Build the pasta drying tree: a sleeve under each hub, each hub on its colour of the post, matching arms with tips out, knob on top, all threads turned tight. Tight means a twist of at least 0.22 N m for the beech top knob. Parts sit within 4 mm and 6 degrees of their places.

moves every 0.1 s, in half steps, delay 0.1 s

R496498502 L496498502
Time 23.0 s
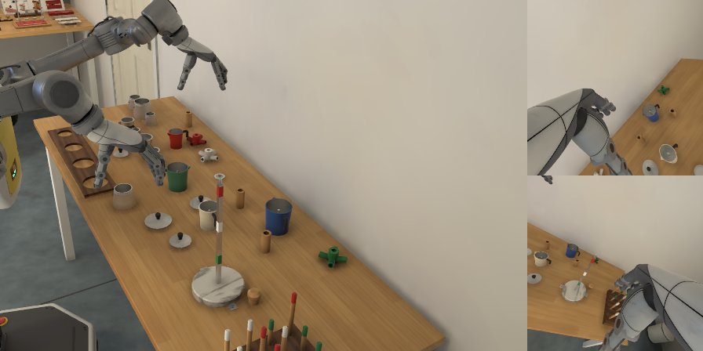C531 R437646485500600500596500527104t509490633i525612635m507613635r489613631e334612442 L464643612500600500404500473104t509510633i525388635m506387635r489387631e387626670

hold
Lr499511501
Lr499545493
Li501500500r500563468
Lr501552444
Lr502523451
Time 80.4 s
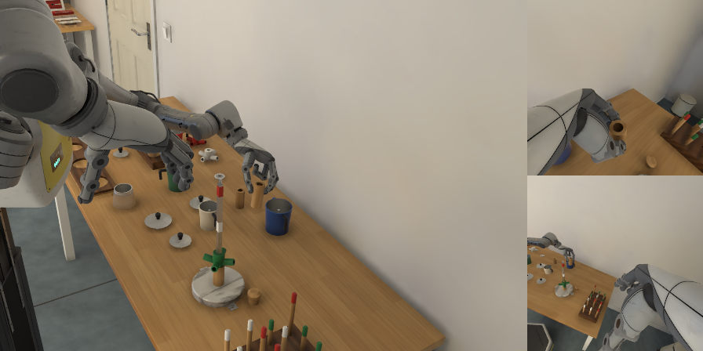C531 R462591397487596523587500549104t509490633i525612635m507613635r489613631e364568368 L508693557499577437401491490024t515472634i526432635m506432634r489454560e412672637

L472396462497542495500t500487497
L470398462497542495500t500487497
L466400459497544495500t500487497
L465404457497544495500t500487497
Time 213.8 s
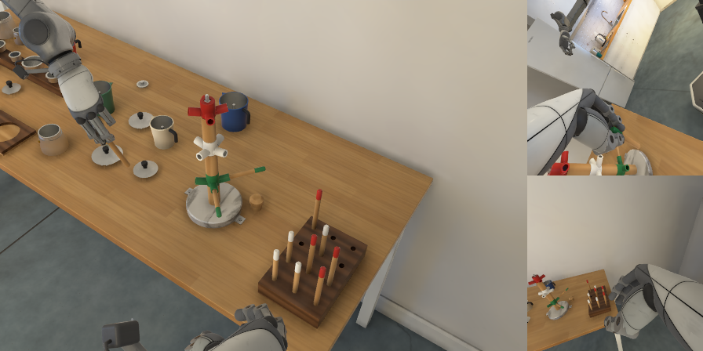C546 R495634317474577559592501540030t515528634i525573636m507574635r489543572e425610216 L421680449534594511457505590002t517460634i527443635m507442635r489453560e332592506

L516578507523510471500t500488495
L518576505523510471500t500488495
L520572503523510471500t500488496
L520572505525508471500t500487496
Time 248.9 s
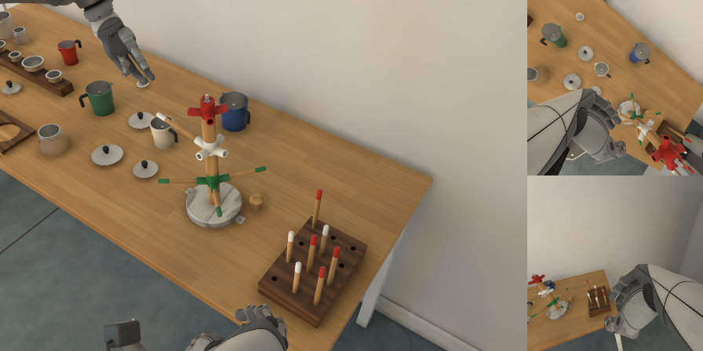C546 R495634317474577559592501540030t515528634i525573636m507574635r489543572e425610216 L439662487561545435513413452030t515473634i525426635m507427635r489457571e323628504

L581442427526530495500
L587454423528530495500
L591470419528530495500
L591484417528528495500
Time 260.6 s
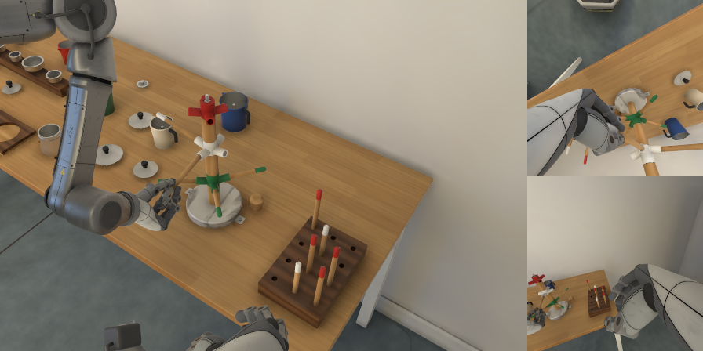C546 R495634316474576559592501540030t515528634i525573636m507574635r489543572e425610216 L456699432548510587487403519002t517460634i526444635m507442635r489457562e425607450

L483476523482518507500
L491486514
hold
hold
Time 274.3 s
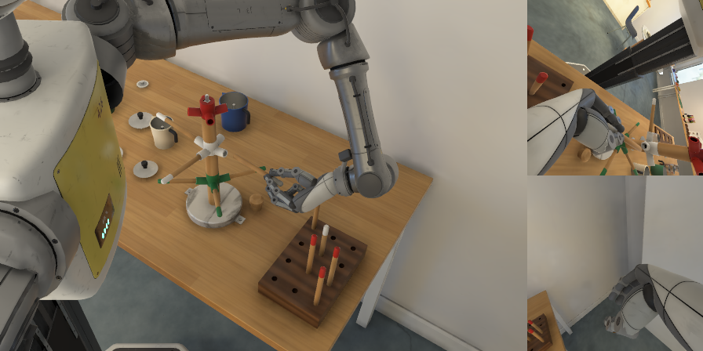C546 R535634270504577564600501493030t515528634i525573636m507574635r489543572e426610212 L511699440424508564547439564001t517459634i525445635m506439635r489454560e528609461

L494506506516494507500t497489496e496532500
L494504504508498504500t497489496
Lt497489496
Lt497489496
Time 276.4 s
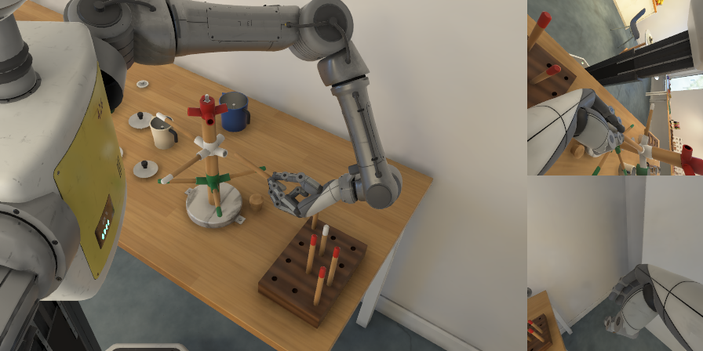C546 R535634269504577564600501493030t515528634i525573636m507574635r489543572e426610212 L514699438420497560548435560000t517458633i526446635m507438635r489457562e528617458

hold
hold
hold
hold
L496506500502500502500
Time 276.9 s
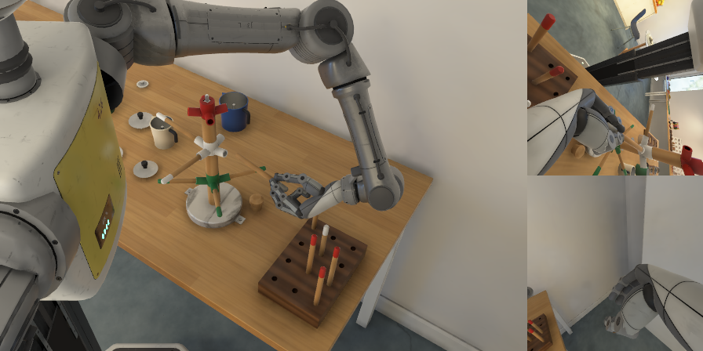C546 R535634270504577564600501493030t515528634i525573636m507574635r489543572e426610212 L514699438420496560548435560000t517458633i526446635m507438635r489457562e529618457

L494512500504502504500
L492512502502502504500
L490506504
L490500506
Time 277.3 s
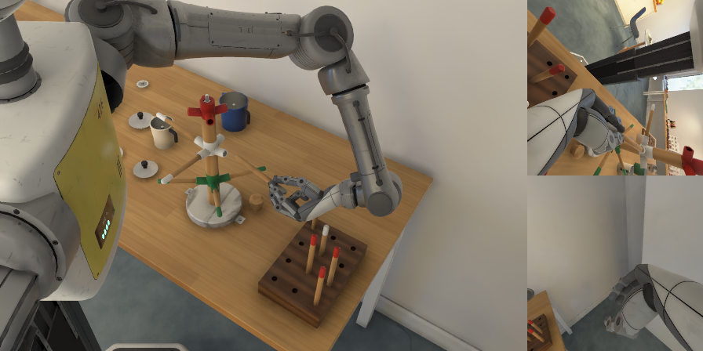C546 R535634269504577564600501493030t515528634i525573636m507574635r489543572e426610212 L513701438421494560550436558000t517458633i526446635m507438635r489457562e529620456

L492496508498498496500
L494480512489494486500
L499464518483492479500e490432550
L497458520483490477500
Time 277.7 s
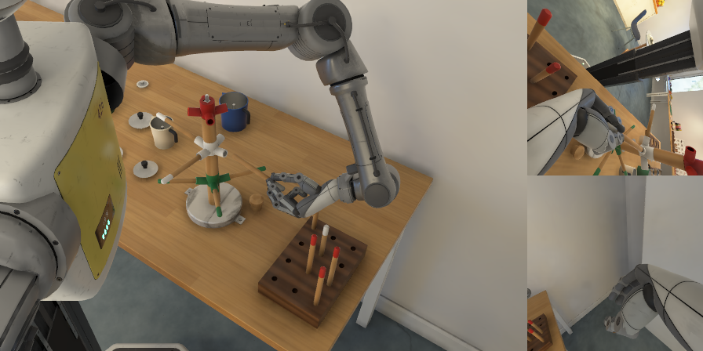C546 R535634269504577564600501493030t515528634i525573636m507574635r489543572e426610212 L512699439419501559544436562000t517458633i526446635m507438635r489457562e528617460

L495462518485492481500
L496476510490494488500
L498490504496498496500
hold
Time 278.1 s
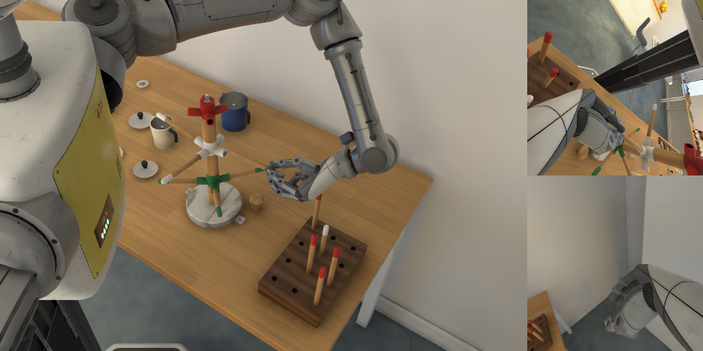C546 R535634270504577564600501493030t515528634i525573636m507574635r489543572e426610212 L512694442417516554534437570000t517458633i526446635m507438635r489457562e524605470

hold
L502504498502500504500
L504508494506502508500
L498516496511506514500
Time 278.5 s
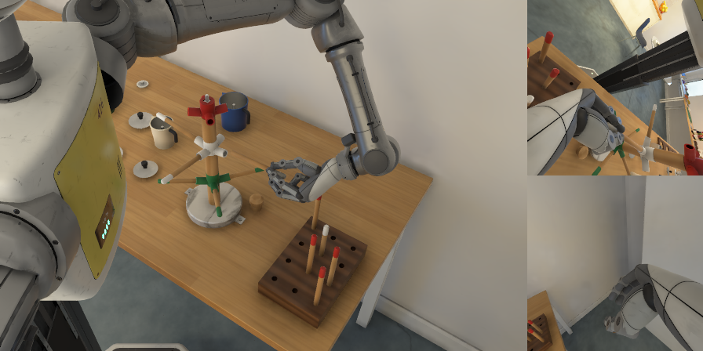C546 R535634269504577564600501493030t515528634i525573636m507574635r489543572e426610212 L512694441417513555535437569000t517458633i526446635m507438635r489457562e525605469

L490524498515508517500
L486528501515508519500
L486524501513508518500
L490514500508506510500
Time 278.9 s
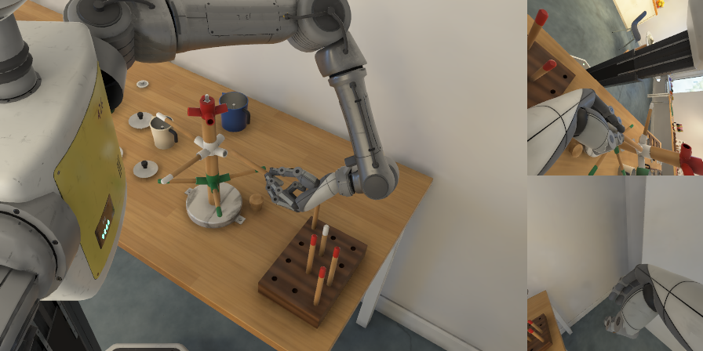C546 R535634269504577564600501493030t515528634i525573636m507574635r489543572e426610212 L511698440419498559547436561000t517458633i526446635m507438635r489457562e527614462

hold
L496500502
hold
hold
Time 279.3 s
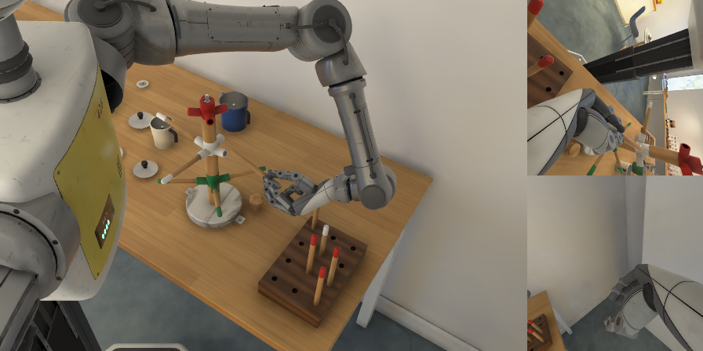C546 R535634270504577564600501493030t515528634i525573636m507574635r489543572e426610212 L510700440421494561550435558000t517458633i526446635m507438635r489457562e528618459

hold
L510498494498500498500
L519498485496498494500
L516498487
hold
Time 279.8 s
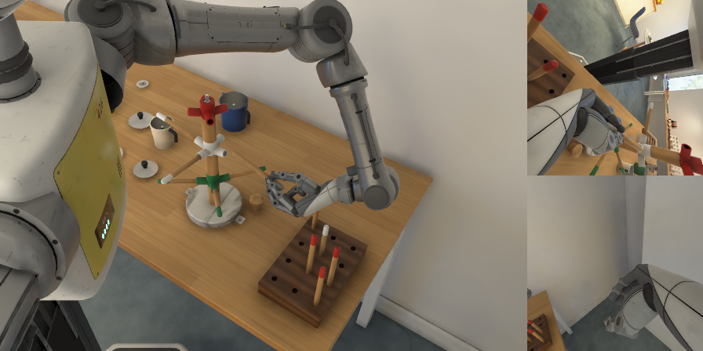C546 R535634270504577564600501493030t515528634i525573636m507574635r489543572e426610212 L513700439420496560548435559000t517458633i526446635m507438635r489457562e528618458

hold
hold
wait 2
L498504500502500504500
L498510498504502506500
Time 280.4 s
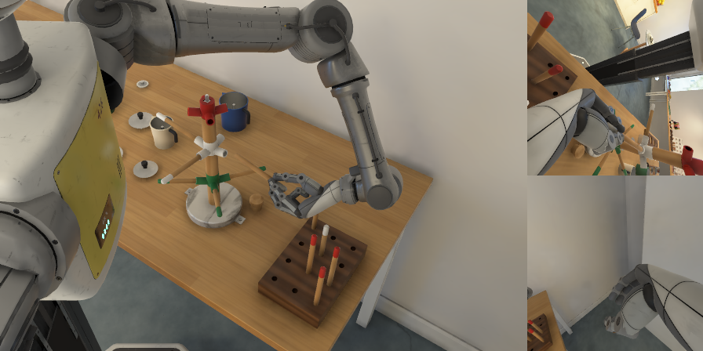C546 R535634270504577564600501493030t515528634i525573636m507574635r489543572e426610212 L514700438420497560547435560000t517458633i526446635m507438635r489457562e528618458

L494510500
L492506504e502504492
L490500506498500498500e502496498
L492496508496498496500
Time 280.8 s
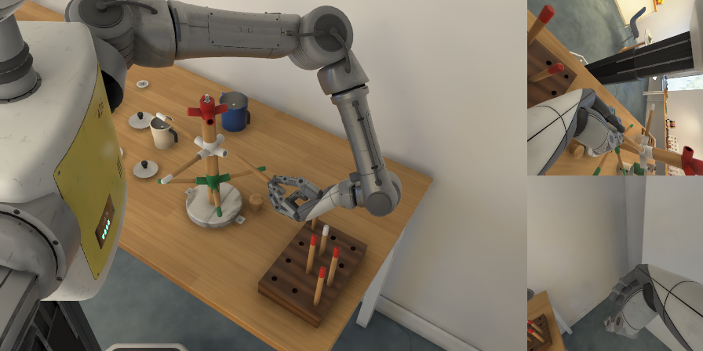C546 R535634269504577564600501493030t515528634i525573636m507574635r489543572e426610212 L513701438421493561550435558000t517458633i526446635m507438635r489457562e529620456

L496480512489494486500
L497464518483490479500
L497456520483490477500
L495464518485492481500
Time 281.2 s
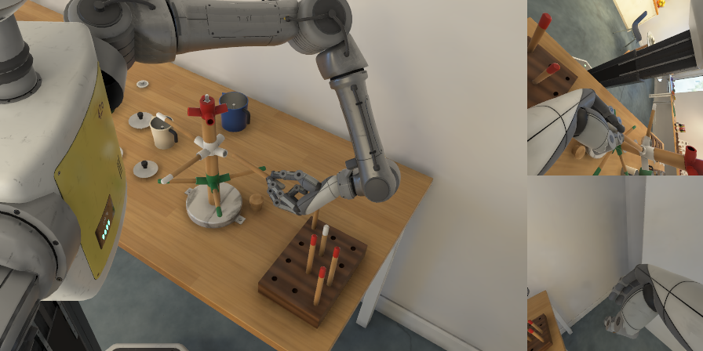C546 R535634269504577564600501493030t515528634i525573636m507574635r489543572e426610212 L512698440419504558542436564000t517458633i526446635m507438635r489457562e527613463

L496478510
L498490504496498496500
hold
hold
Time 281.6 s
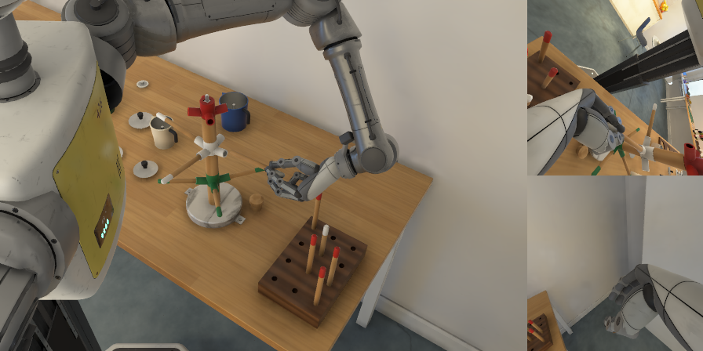C546 R535634270504577564600501493030t515528634i525573636m507574635r489543572e426610212 L512694442418515554534437569000t517458633i526446635m507438635r489457562e524605471

L504504496502500504500
L508508492506502508500
L508516488511506514500e522536447
L504524488515508519500
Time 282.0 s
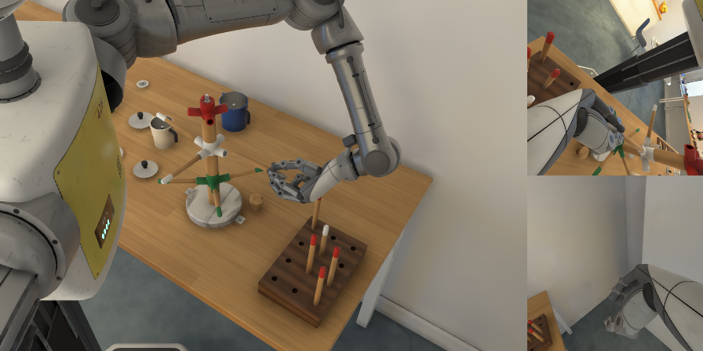C546 R535634270504577564600501493030t515528634i525573636m507574635r489543572e426610212 L513694441417512555536436568000t517458633i526446635m507438635r489457562e525607468

L500528488515508519500
L496526490515508517500
L496516496508506510500
hold
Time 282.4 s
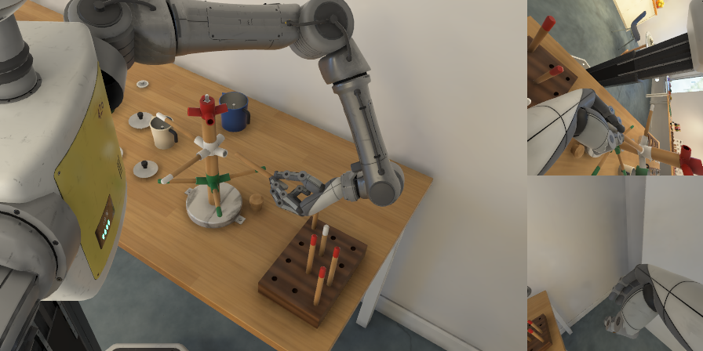C546 R536634269504577564600501493030t515528634i525573636m507574635r489543572e426610212 L514699438420496559548436560000t517458633i526446635m507438635r489457562e529617458

hold
hold
hold
hold
